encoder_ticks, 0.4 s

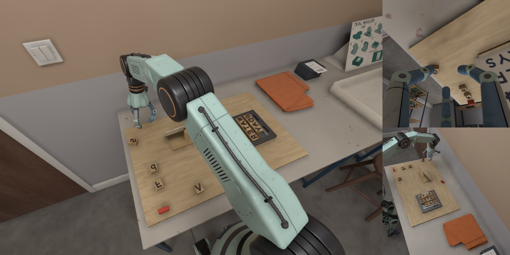R joints -13 56 49 9 79 159, 593 180 110, -22 13 -97, -85 -52 12, 53, tips 0 -35 147, 30 17 147, -30 17 146. Torso joints 287. Base. Camera 41 180 711, 56 -25 -79, -40 -92 0
1905,2689,2603,2147,2944,3863,53,0,-35,147,30,17,147,-30,17,146,287,0,0,2048

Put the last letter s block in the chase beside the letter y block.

1840,2683,2659,2167,2892,3946,53,0,-35,147,30,17,147,-29,17,146,287,0,0,2048
